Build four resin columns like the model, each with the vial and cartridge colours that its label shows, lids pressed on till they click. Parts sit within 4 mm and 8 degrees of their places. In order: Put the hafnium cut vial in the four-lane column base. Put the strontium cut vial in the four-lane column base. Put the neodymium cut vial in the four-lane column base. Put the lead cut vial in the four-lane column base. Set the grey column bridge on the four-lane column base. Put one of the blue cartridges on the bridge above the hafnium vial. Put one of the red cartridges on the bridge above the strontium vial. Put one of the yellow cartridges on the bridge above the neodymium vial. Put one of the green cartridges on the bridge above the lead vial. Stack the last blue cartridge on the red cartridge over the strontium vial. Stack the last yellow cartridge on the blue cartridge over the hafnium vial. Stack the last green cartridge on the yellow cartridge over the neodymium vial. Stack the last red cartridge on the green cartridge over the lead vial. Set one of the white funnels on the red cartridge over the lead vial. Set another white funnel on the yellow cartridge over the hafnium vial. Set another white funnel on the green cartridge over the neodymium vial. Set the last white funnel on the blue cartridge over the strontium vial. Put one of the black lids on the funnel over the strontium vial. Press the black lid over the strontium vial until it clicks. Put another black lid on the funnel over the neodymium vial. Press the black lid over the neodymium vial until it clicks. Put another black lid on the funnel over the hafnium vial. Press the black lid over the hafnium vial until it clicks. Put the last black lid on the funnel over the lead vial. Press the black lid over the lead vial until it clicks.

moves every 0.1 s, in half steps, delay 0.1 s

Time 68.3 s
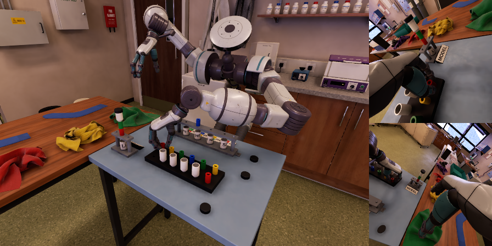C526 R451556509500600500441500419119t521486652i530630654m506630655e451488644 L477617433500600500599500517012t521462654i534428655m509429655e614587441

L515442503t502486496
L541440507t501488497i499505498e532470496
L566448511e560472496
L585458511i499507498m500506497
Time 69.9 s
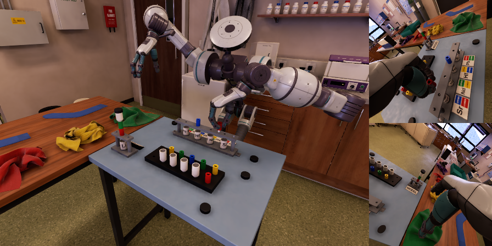C526 R451556509500600500441500419119t521486652i530630654m506630655e451488644 L541596443498600501599502517008t522458653i534428655m508431654e675578453

L520502502t501487496i498507497m500505497
L507502500t500490497i499506498m500504498
hold
hold
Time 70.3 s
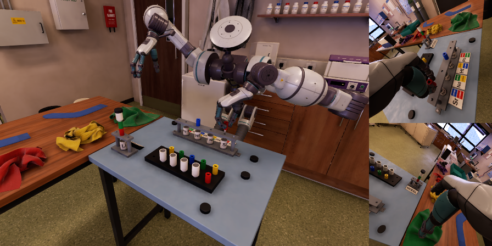C526 R451556509500600500441500419119t521486652i530630654m506630655e451488644 L547596444499600501599501517009t522459653i534427654m508431654e681577455

hold
hold
L498508501501500497500
L497516499
L497520499499500498500
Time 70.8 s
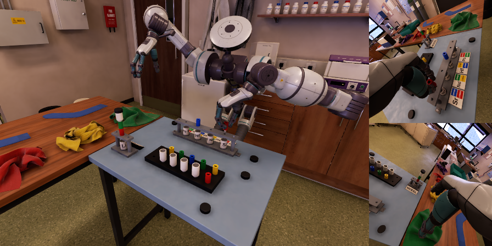C526 R451556509500600500441500419119t521486652i530630654m506630655e451488644 L547596444500600501599500517009t522459653i534428654m508431654e680577455

L500520500
L500520500
L502522499t501489497i498507498e505498504
Lt501487496m500505498
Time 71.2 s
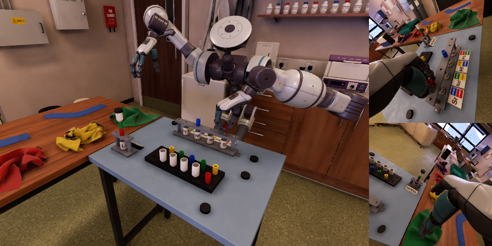C526 R451556509500600500441500419119t521486652i530630654m506630655e451488644 L546600443500600501599500517009t521459653i534428654m508431654e680578455

Lt502486496i498508497m500505498
Lt502485496i498509497m500506498
hold
Lt501489497i499507498m500504498
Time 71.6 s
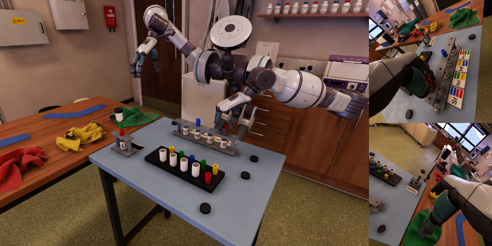C526 R451556509500600500441500419119t521486652i530630654m506630655e451488644 L546601443500600501599500517008t521458653i534428654m509431654e681578456

L500510500t500496499i500502499m500501499
L500506500t500501500i500499500m500499500
hold
Lt500501500i499499500m500499500
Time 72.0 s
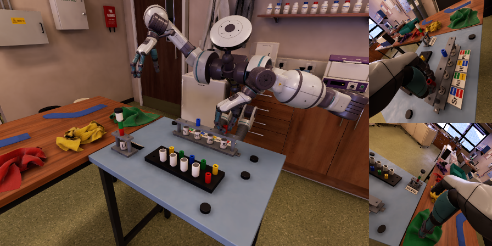C526 R451556509500600500441500419119t521486652i530630654m506630655e451488644 L546601443500600501599500517010t521459653i534427654m509431654e681578456

Lm500499500
Lt500503500i500497500m500496500
Lt500507500i500492500m500489501
L500498500t500509500i500489500m500484500
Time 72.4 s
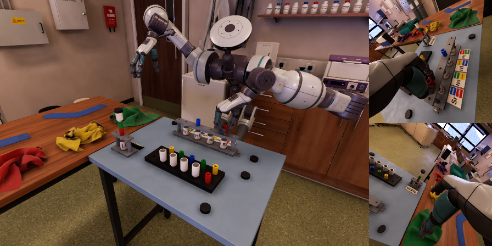C526 R451556509500600500441500419119t521486652i530630654m506630655e451488644 L546601443500600501599500517014t521461653i534425654m509429654e681578456

L500482500t500506500i500493500m500490500
L500464500t500501500i500498500m500497500
L503452501
L507450500
